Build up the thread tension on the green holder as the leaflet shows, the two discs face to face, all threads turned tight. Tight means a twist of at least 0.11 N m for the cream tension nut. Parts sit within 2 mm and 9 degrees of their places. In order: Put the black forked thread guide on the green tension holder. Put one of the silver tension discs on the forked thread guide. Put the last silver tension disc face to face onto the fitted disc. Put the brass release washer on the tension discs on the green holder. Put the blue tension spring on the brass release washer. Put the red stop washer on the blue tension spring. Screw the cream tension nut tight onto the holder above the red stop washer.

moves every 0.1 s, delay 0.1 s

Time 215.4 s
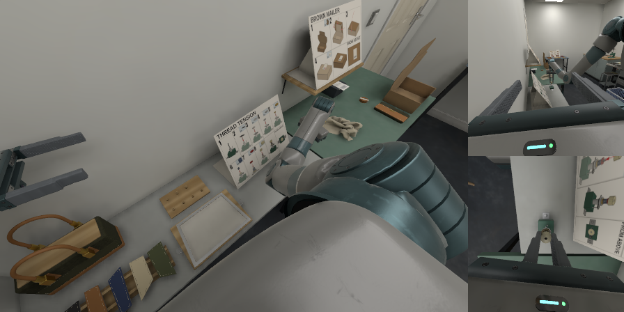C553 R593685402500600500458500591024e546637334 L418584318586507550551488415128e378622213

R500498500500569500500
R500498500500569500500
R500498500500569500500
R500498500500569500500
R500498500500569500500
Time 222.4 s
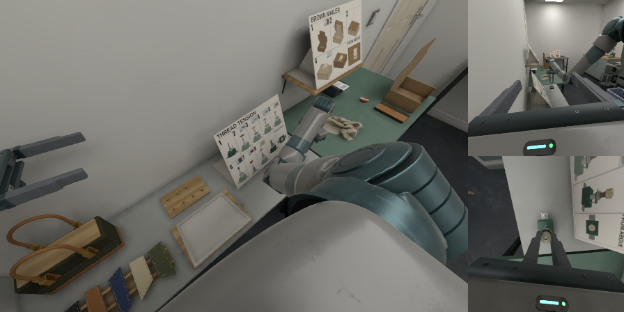C553 R593685402500600500467500595024e545637335 L418583318586507550551488415128e378622213

R500498500500569500500
R500499500500569500500
R500498500500569500500
R500498500500569500500
R500498500500569500500
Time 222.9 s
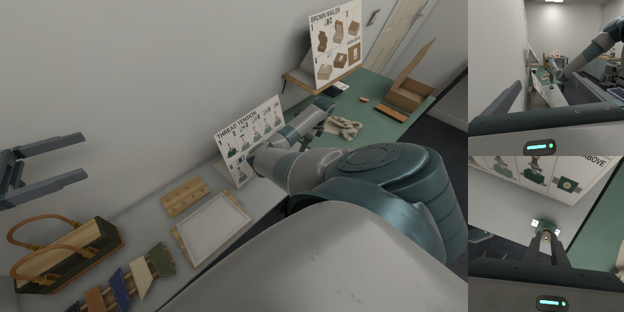C553 R593685402500600500566500575024e531627345 L418584318586507550551488415128e379622213

R500499500500569500500
R500499500500569500500
R500499499500565500500
R500499499500546500500
hold
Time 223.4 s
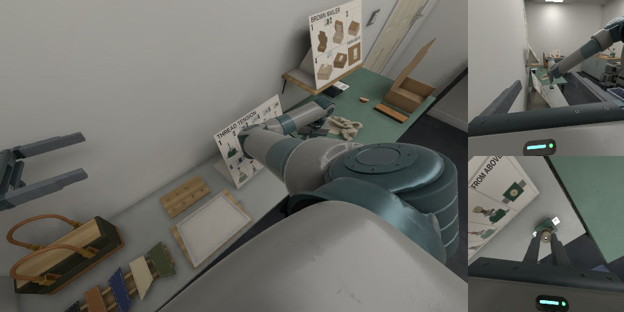C553 R593685402500600500599500483024e523615354 L418584318586507550551488415128e379622213

hold
hold
hold
R500498500500501500513
hold
